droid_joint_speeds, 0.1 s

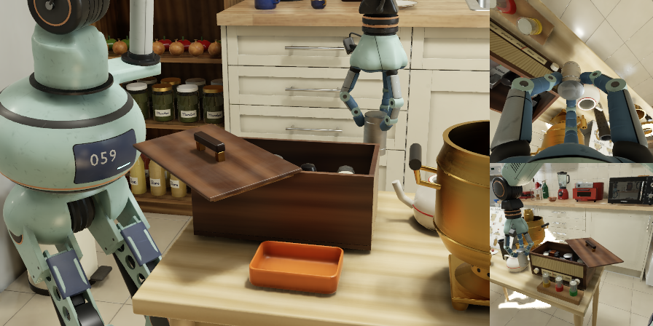R joints -27 38 80 -6 53 -10, 501 260 876, 0 -1 -100, 76 65 -1, 34, tips 0 -25 146, 20 12 146, -24 13 146. Torso joints 233. Base. Camera 1137 -675 1209, -67 65 -35, 70 71 -3

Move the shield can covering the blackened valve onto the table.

[0.01, 0.37, 0.01, 0.01, -0.42, -0.11, 0.87, 0.000, 0.020, 0.000, -0.020, -0.011, -0.011, 0.020, -0.010, -0.010, 0.000, 0.000, 0.000, 0.00]
